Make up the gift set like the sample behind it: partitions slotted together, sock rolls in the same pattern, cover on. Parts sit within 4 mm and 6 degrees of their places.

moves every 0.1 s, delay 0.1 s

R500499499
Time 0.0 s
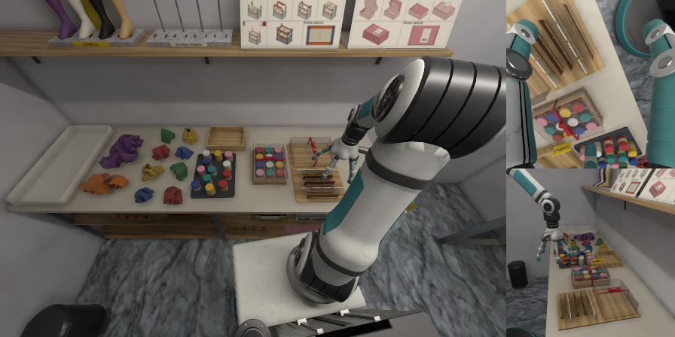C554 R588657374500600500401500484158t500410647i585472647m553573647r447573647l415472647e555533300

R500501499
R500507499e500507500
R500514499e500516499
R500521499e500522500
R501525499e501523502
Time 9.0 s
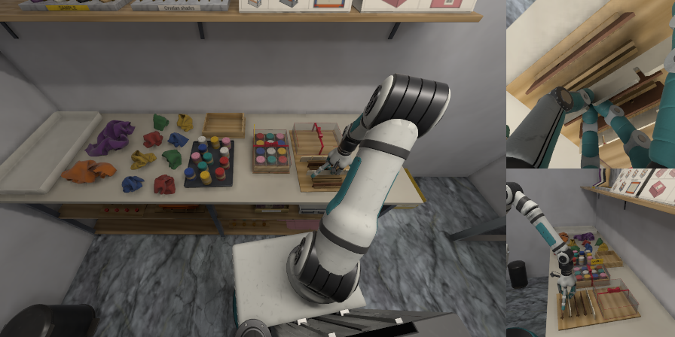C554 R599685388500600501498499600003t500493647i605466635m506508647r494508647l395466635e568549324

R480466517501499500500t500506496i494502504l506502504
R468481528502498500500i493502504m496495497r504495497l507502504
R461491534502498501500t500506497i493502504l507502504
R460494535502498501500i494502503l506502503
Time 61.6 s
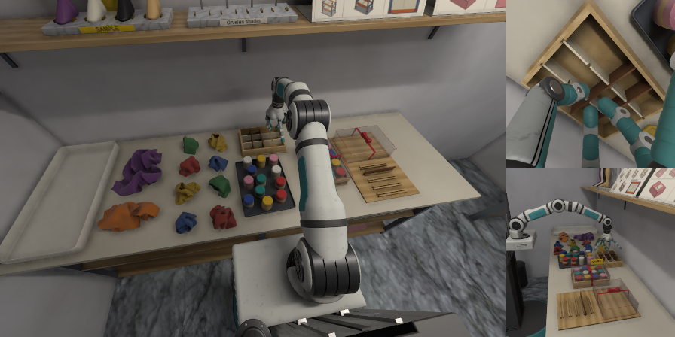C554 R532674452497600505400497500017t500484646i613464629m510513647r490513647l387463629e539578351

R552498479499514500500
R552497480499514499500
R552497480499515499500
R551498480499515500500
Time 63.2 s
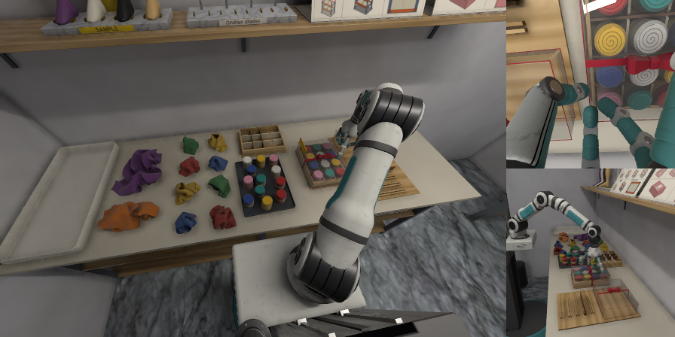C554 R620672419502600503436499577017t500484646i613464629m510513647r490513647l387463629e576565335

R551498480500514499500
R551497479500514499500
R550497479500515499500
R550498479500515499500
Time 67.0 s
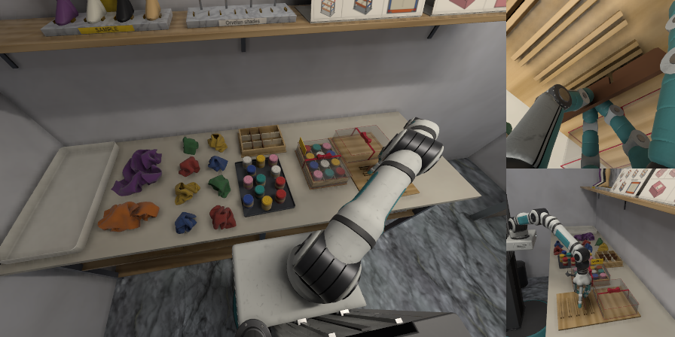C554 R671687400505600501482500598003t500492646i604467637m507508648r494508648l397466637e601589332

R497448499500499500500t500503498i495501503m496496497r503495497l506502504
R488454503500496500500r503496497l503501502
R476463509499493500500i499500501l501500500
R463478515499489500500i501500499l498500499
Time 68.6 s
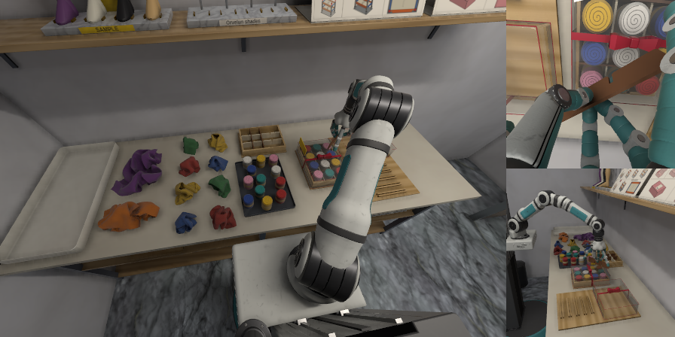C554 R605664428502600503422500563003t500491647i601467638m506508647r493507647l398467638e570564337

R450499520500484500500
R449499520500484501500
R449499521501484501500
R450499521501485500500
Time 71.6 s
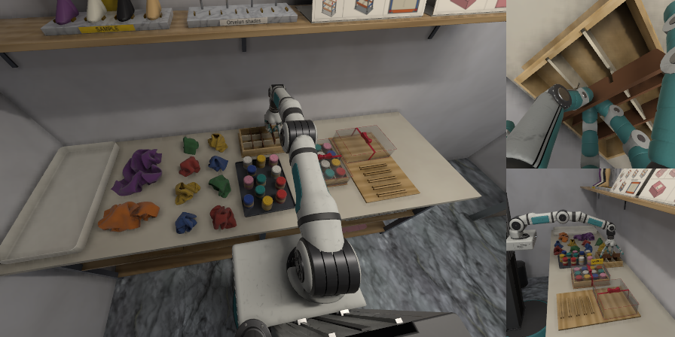C554 R529688461499600506401500483003t500491647i601467638m506508647r493507647l398467638e536600358

R500505498
R501505497
R501502497
R501501498498500500500
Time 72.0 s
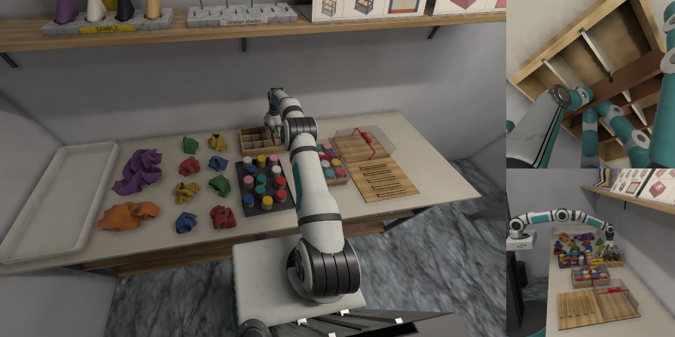C554 R528691461499600509402501482003t500491647i601467638m506508647r493507647l399467638e536598358

R501503500496500499500
R501508500
R500510500
R500511500
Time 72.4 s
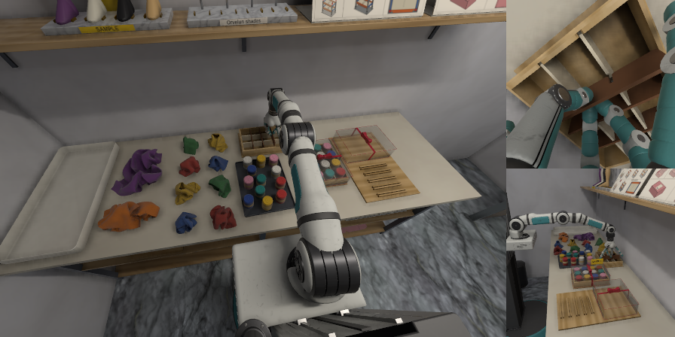C554 R528693461500600505402501482003t500491647i601467638m506508647r493507647l399467638e536604359

R501513499t500503498m498498498r503498498
R501511499t500501499m499499499r501499499
R501507498t500499500m500501500r499500500
R501502498r499500500
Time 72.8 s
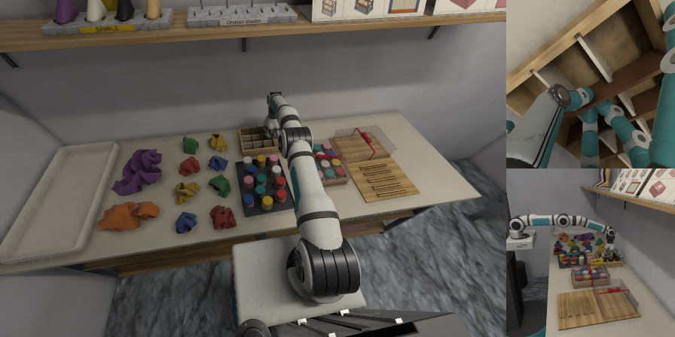C554 R528698461500600505402501482004t500491646i602467638m507508647r493508647l399467638e536609359

Rt500499500m500501500r500501500
Rt500499500m501501500r500501500
Rt500497500m502502500r499503500
Rt500495500i502499498m503504499r497505499l496499497
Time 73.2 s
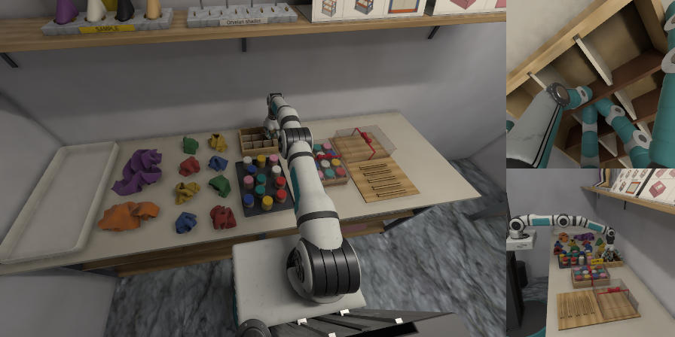C554 R528699461500600505402501482008t500489647i603467637m508509648r492509648l399467638e536610359

Ri507497495r498504499l493498494
Ri508497493m501503500l491497493
R500494498i507498494l493497494
R500481498t500496500m502504500r498503500l496498496
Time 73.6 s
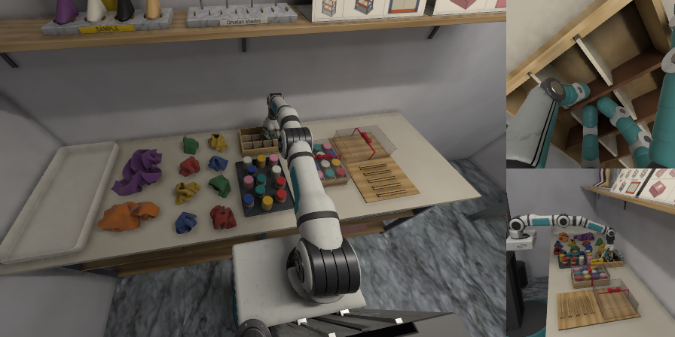C554 R528699461500600505402501482016t500484647i610464632m510513647r490513647l392465634e536610359

R499471496500503501500t500492500i502499498m504506500r496506500l499499498
R497471488501510501500t500490500i502499498m506508500r494508500
R495478481502516501500t500489500m507509500r493510500l498500498
R494487478502518502500t500489500i504499496m507509500r493510500
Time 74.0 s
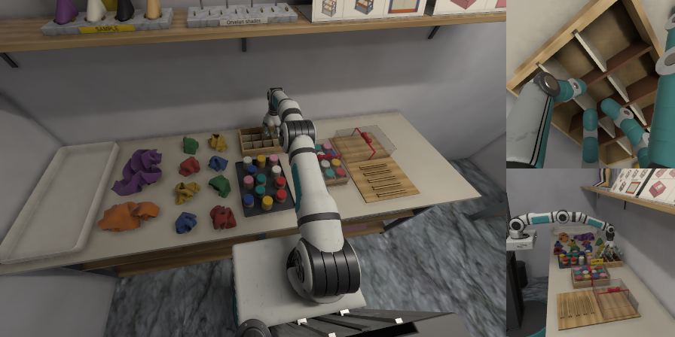C554 R527690459500600506401500489029t500477647i608465633m513518647r487518646l392464633e535598357

R494495479502519502500t500489500m507509500r493509500l495499496
R494498479502519502500t500493500i503499498
R494498479502518502500
R494498479502518503500i504499496r499502500l496499496
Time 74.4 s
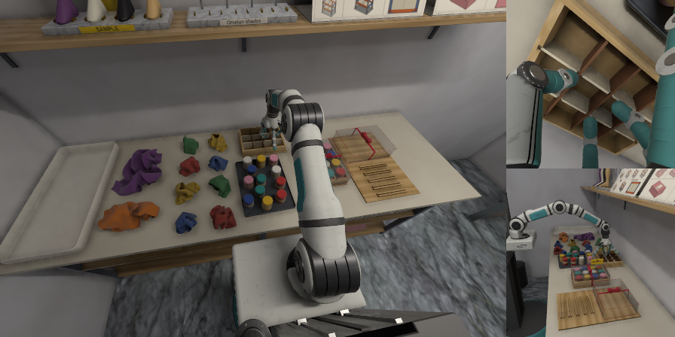C554 R525687451499600509401498516055t500464647i609465633m521528647r479528646l390464632e534581352

R494498480502518503500i503499497l498499498
R494497480502519503500l498499498
R494498479501519503500
R494498479501518503500
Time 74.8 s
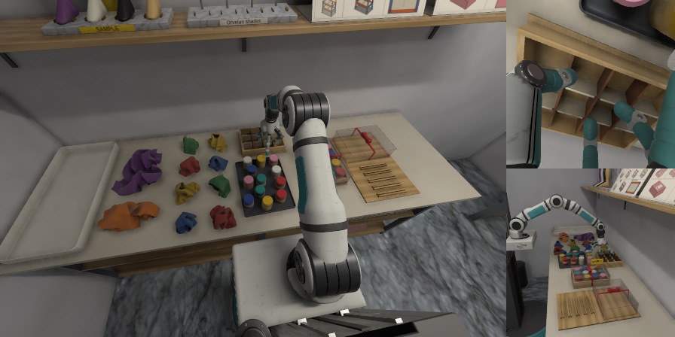C554 R522686442498599513410493542058t500463647i612464630m522530647r478530646l388464630e533571347

R494498480502518503500
R494498479502518503500
R494498479501518504500
R495498480501518504500
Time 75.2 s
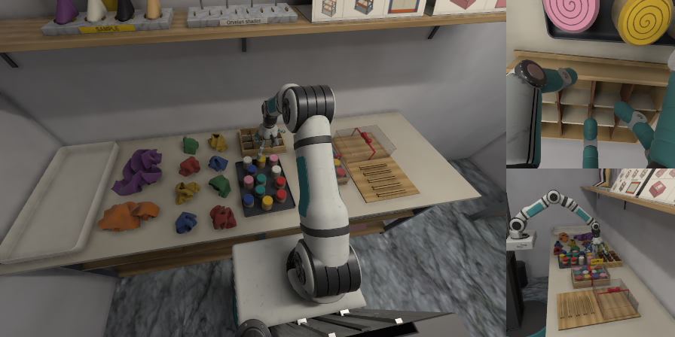C554 R519686434498599516425488565058t500463647i612464629m522530647r478530646l387463629e532563342

R495498480502518504500
R494498479502518504500
R494498479501518504500
R494498480501518504500
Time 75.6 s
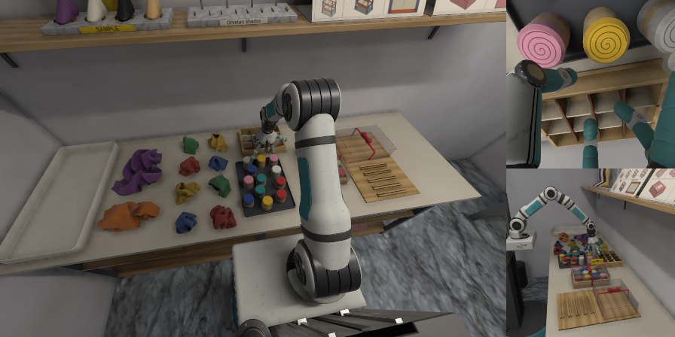C554 R516685426497598519446482582058t500463647i612464629m522530647r478530646l387463629e531557337

R494498480502518505500
R494498479502518505500
R495501481501516504500
R496507486501512503500
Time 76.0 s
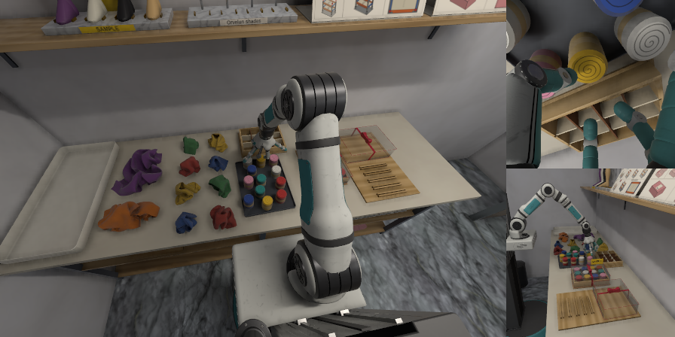C554 R513685417496597523471477593058t500463647i612464629m522530647r478530646l387463629e530552332

R498510491500508503500
R500507495
R501501498500501500500
hold
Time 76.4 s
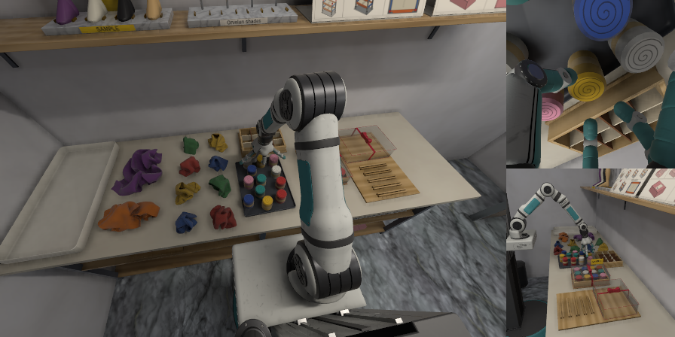C554 R512688413496597524484476596058t500463647i612464629m522530647r478530646l387463629e529552331

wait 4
R501499500
hold
hold
R501507500
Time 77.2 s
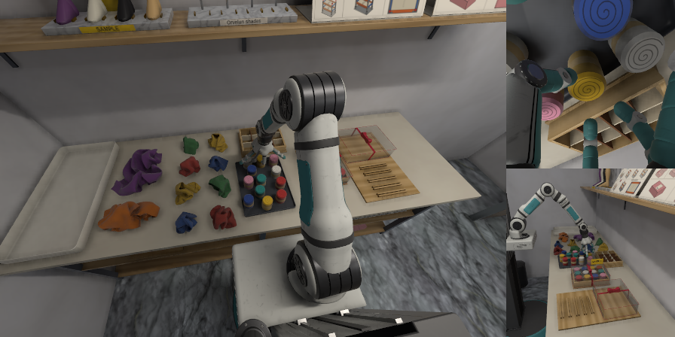C554 R512688414496597524484476596058t500463647i612464629m522530647r478530646l387463629e529552331

R502514500t500502500m499499500r501499500
R502516500t500505500m497496500r503497500
R501513499t500505500
R501508498t500505500m497496500r503496500
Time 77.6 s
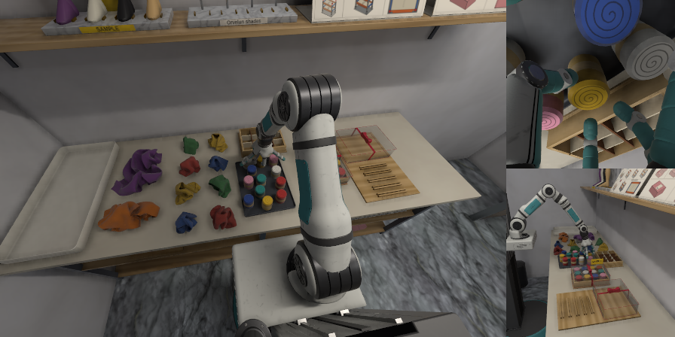C554 R512693414496597524484476596055t500465647i612464629m521529647r479529646l387463629e529554334

Rt500505500m497496500r502496500
Rt500499500m499500500r501499500
R501500499t500504498i499500501m497496498r502497499l501500501
R501498499t500508496i495502505m495493496r504494497l504501503
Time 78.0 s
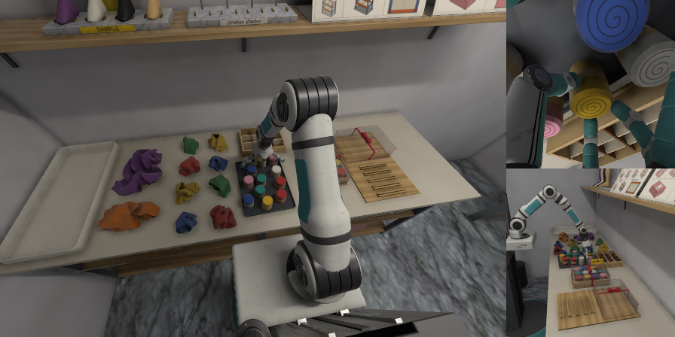C554 R512695414496597524484476596049t500468647i612464629m519527647r481527647l387463629e528555335

R501486499t500509496i494502505l507503506
R501471499t500508497i494502505l506502505
R501457501t500507498i494502505m497495498r504496498l506502505
R502452505t500506498i494502505l506502505
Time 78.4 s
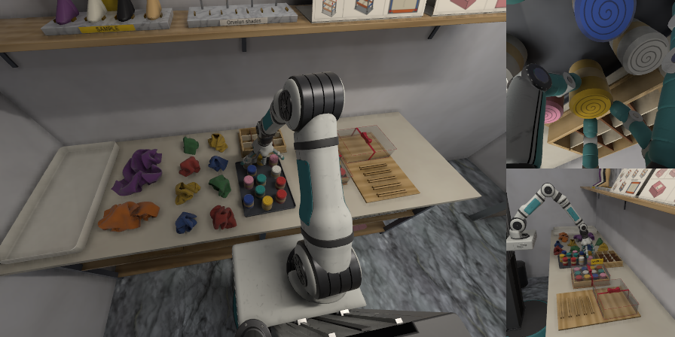C554 R512687413496597524484476596047t500469646i606466635m519526646r481526646l394465635e529552332

R504460521i494502505r503497498l506502504
R506474538501500501500t500506498l506502504
R507490549i499500501m497496499r503497499l506502504
R507498553t500505498l506502504
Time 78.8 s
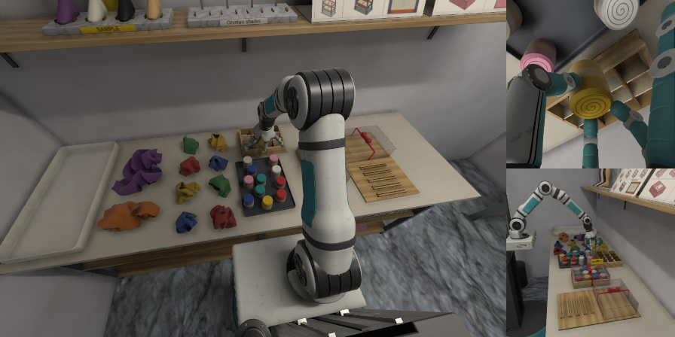C554 R513673425496597525484475596047t500469646i600468640m519526646r481526646l401468640e531549329

R507501553501500500500
R508501553502500500500l502501501
R508501553
R507502553502500500500
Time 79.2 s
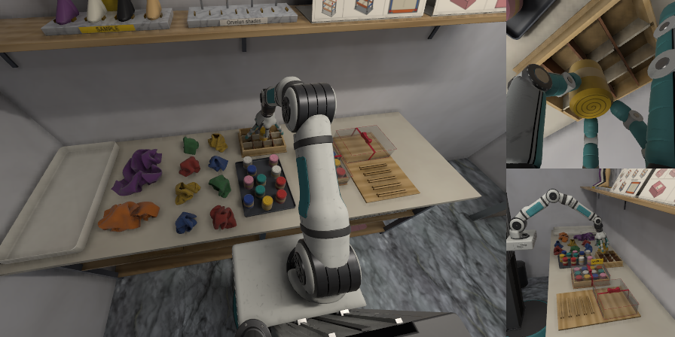C554 R516674448496597525484475595048t500469646i600468640m519526647r481526646l406470643e532563341

R506501547
R506500540i502499498l501500500
R505500534
R504507527502500501500
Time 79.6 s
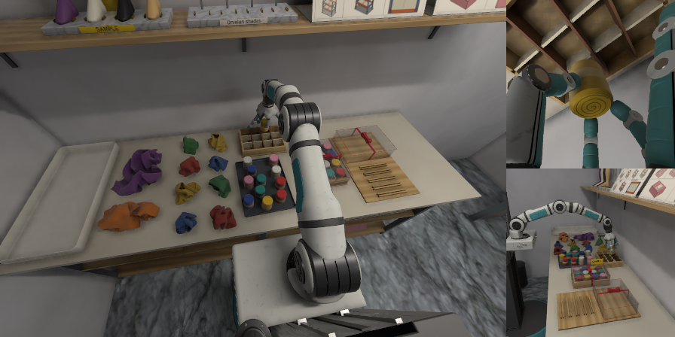C554 R518675467496597526484474595048t500469646i599468641m519526647r481526646l406470643e532582353

R503513519
R502510509
hold
hold
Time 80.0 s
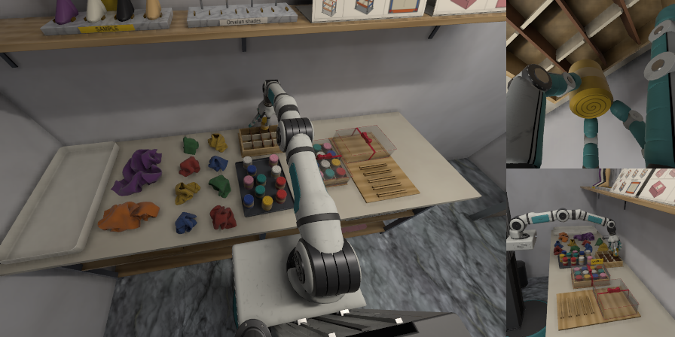C554 R519679474495596527484473595048t500469646i597468642m519526647r481526646l407470643e533599357

hold
R501499499
hold
R501503498
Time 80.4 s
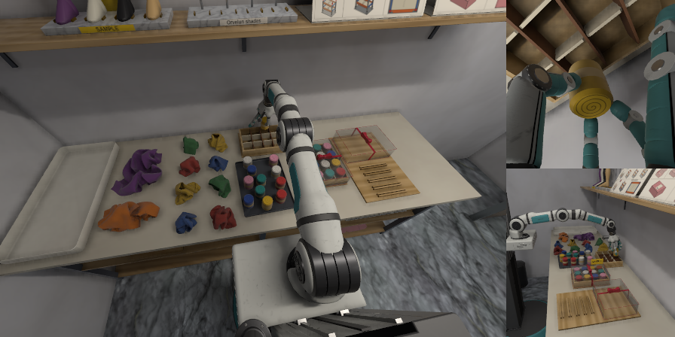C554 R519679474495596527484472595048t500469646i597468642m519526647r481526646l407470643e533599357

R501511497
R501520497
R501527498
R500527499
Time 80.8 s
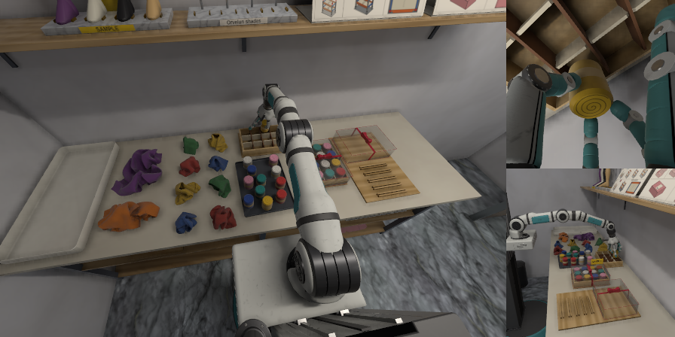C554 R519685474495596527484473595048t500469646i597468642m519526647r481526646l407470643e533600358

R500522499
R501513499t500502499i503499498m498498499r501498499
R501506498t500501500i501500500m500499500r500499500
R501502498t500499500m500501500r500501500
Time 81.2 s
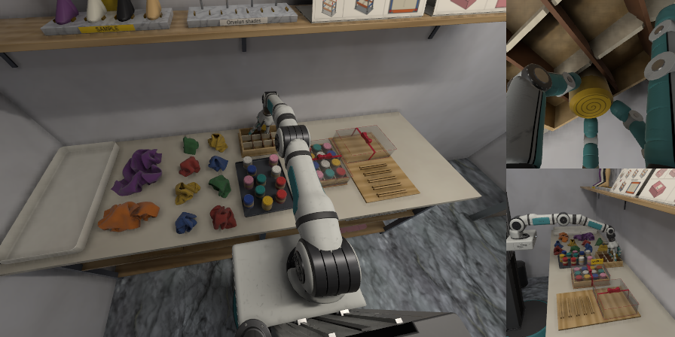C554 R519694474495596527484472595048t500469646i597468642m519526647r481526646l407470643e533607359

R501500498m501501500r500501500
Rt500499500m501501500r499501500
Rt500498500m501501500r499501500l499500499
Rt500496500i501499499m502503500r497503500l498499499
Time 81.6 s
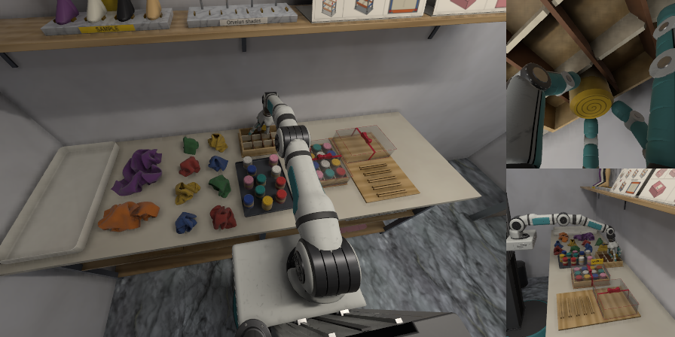C554 R519694474495596527484472595051t500468646i598468642m520528647r480528647l407470643e533607359

Rt500496500r498503500
Rt500496500r499502500
Ri508498494r500500499l491497494
Ri511497492r500499500l488496492
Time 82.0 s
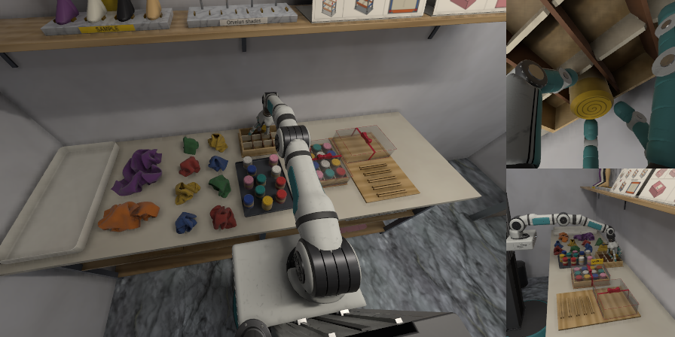C554 R519695474495596527484472595058t500463646i599467641m522530647r478531647l404469642e533607359

R500498498i511497492l488496492
Ri508498494l491497493
R501498498i504499496l494498495
hold
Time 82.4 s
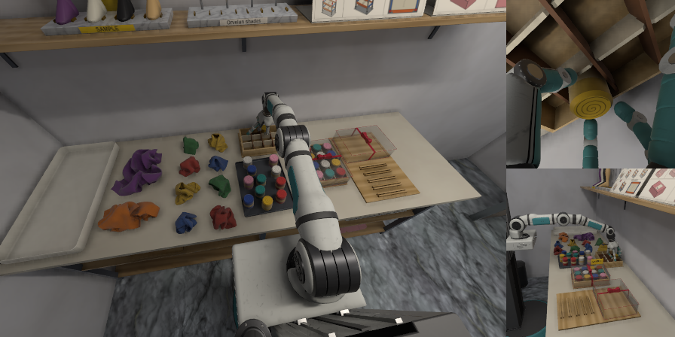C554 R519694474495596527484472595058t500463646i610464632m522530647r478530647l390464632e533607359

Ri502499498l497499497
R501496498
R501485498
R501474496500501500500
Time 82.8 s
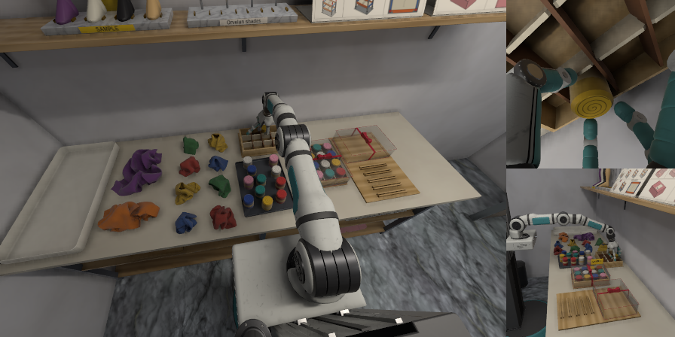C554 R519694473495596527484473595058t500463646i613463629m522530647r478530647l389464631e533606359

R502474487500504500500
R504482476499508500500
R506487470499510500500
R507492463498512500500l497499497
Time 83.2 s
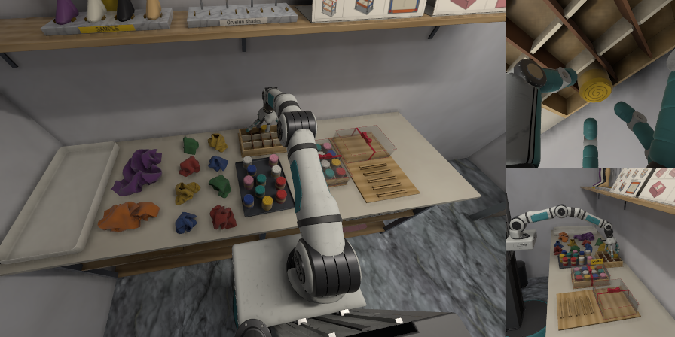C554 R520685467497596527492473596058t500463646i613463629m522530647r478530647l389464631e533591356

R508497455498514500500
R508500449498516500500
R509501446498517500500
R509501446498518500500
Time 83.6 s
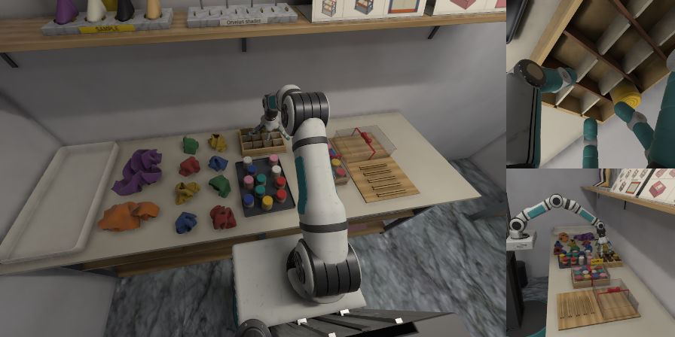C554 R523684448503597525513475596058t500463646i613463629m522530647r478530647l388463630e533571347

R509501446499518500500
R509501446499518500500
R510501446499518500500
R508505455499515500500
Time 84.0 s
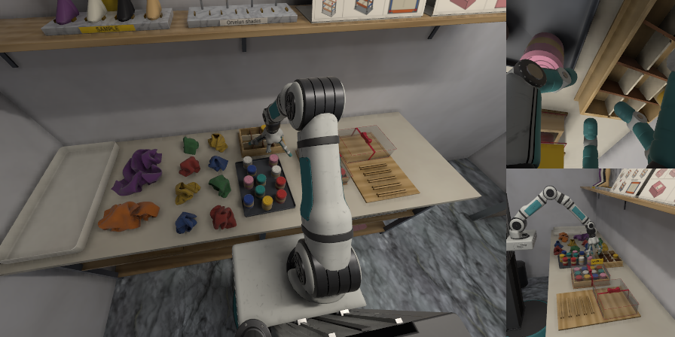C554 R527684426509597523538475589058t500463646i613463629m522530647r478530647l388463630e533557337

R506511469499511500500
R503511484499506500500
R502505494
R501500498
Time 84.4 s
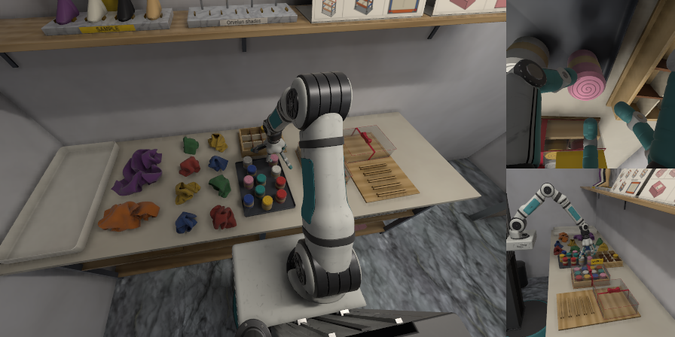C554 R529688415512597521550476583058t500463646i613463629m522530647r478530647l388463630e533552333

hold
hold
R501504500
R501511500m499499499l499500499
R501515499t500503500m497496499r503497500
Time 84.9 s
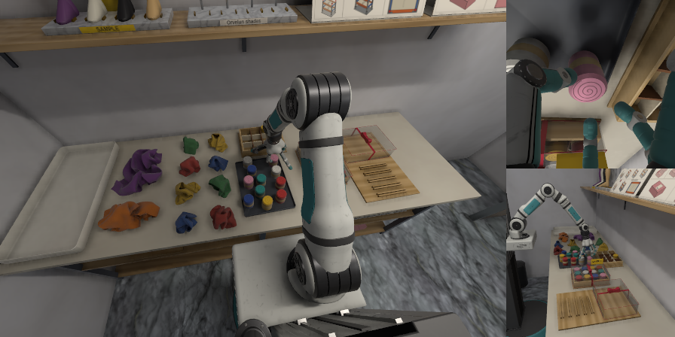C554 R529689415512597521549476584058t500463646i613463629m522530647r478530647l388463630e533553333

R501515499t500504501m497495500r503496500
R501510499t500504500m497496500r503496500
R501504499t500505500m497496500r503496500
Rt500505500m497496500r503496500
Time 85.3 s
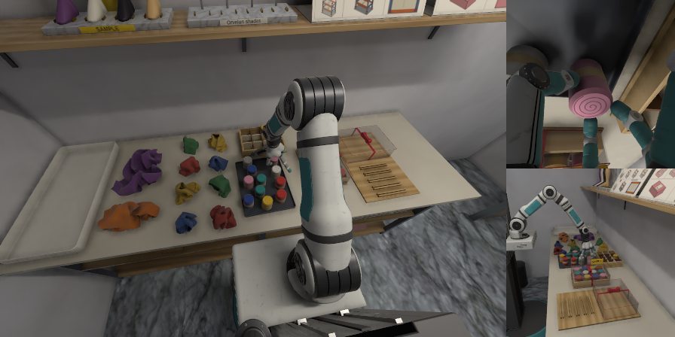C554 R529695414512597521549476584049t500467647i613463629m519526647r481526647l389464631e532556336

Rt500503499m498498499r502498499l499500499
Rt500507497i496502504m496495497r504495497l501500501
R501492499t500509496i494502505m495493496r505493496l505501504
R501479499t500508497i494502505m496494497r504494497l507502505
R500465500t500507497i494502505m496495498r503495498l507502505
